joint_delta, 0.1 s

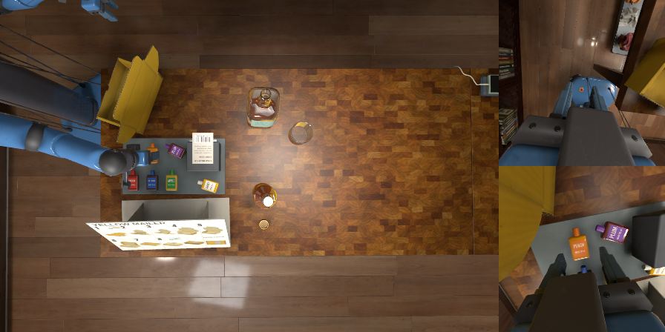R joints 16 8 106 11 -110 -103, 480 -287 86, 11 15 -98, 99 2 11, 65. L joints 1 -14 136 1 -110 -1, 360 219 122, 20 -1 -98, 0 -100 1, 35. Torso joints 802. Base. Camera 845 -337 1175, 1 2 -100, 100 2 1

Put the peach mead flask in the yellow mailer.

R500488457496548490500 L500500500500500500500 B500500500
